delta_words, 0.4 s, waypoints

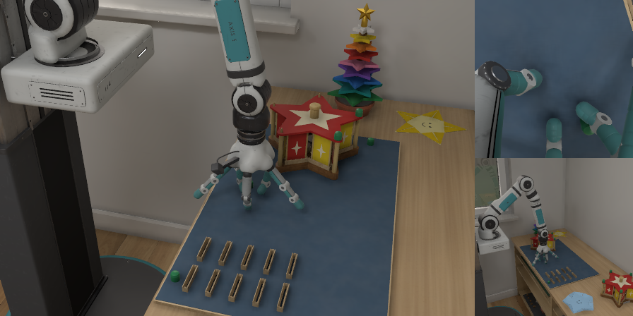R 32 774 1038, 1 100 0, 18 0 98, 50, tips 0 -33 147, 113 -37 129, 20 27 147, -19 27 147, -113 -37 129. Base. Camera 1561, 0 54 84, 100 0 0

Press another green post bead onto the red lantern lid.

R up 17 away 2 tipaway 0 open 1t500501500i499500500m500500500r500500500l500500501 B500500500
